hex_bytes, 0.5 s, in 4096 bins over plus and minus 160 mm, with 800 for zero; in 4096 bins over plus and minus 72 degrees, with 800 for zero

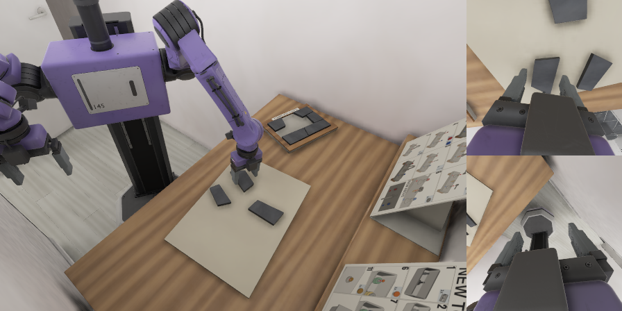R -435 490 396, 0 100 0, -95 0 -30, 94. L 53 737 590, 0 100 0, -89 0 -46, 68. Base. Camera 1564, 1 73 68, 100 -2 0

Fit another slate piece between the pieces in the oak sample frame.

8008008008008008000007FF8158ED800800800465800800800
